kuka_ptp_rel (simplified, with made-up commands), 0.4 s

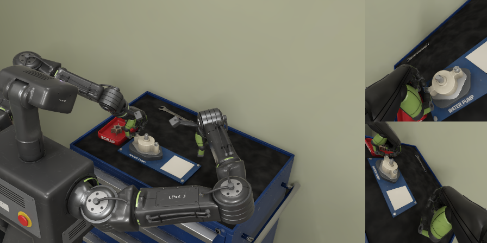R joints 120 62 -110 110 95 -57 18, 488 -233 1103, -1 0 -100, 86 51 -1, 10, tips 17 29 107, 18 64 108, 6 44 74, -10 40 66, -21 39 60. L joints 103 27 -104 106 62 -71 84, 513 46 1020, -1 -1 -100, -100 6 1, 8, tips 18 -31 106, 18 -63 107, 7 -44 72, -9 -41 62, -21 -39 58. Torso joints 449. Base. Camera -595 -804 2111, 69 41 -59, 55 -84 6

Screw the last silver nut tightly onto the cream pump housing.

R: PTP_REL {A1 -0.10, A2 -0.07, A3 -0.07, A4 0.06, A5 -0.17, A6 0.13, A7 0.16}
R: GRIP(9.2)
L: PTP_REL {A1 -2.58, A2 -15.54, A3 2.35, A4 -16.04, A5 9.64, A6 -29.28, A7 39.94}
L: GRIP(0.9)
L: SET_thumb({thumb_x -0.2, thumb_y -4.5, thumb_z -0.2})
L: SET_index({index_x 1.3, index_y 4.0, index_z 0.1})
L: SET_middle({middle_x 0.0, middle_y 0.1, middle_z 1.2})
L: SET_ring({ring_x 0.0, ring_y 0.1, ring_z 2.7})
L: SET_little({little_x 0.2, little_y 0.2, little_z 1.0})
SET_torso({t1 1.1})
